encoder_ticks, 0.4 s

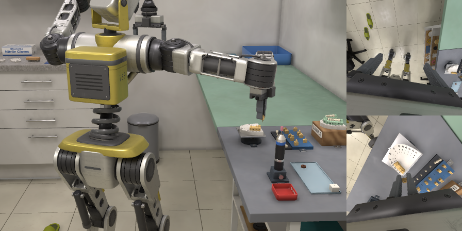R joints 102 110 -106 116 -96 88 -63, 258 -493 116, 0 -1 -100, 94 -33 0, 14. L joints 122 12 -96 86 121 -93 73, 404 -3 334, 0 0 -100, 0 -100 0, 110. Torso joints 418. Base. Camera -1240 -626 612, 90 29 -32, 30 -95 0
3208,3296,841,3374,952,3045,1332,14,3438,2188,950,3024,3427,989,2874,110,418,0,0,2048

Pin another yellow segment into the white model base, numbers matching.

3185,3287,803,3475,926,3001,1308,9,3440,2187,952,3022,3428,986,2874,110,416,0,0,2048
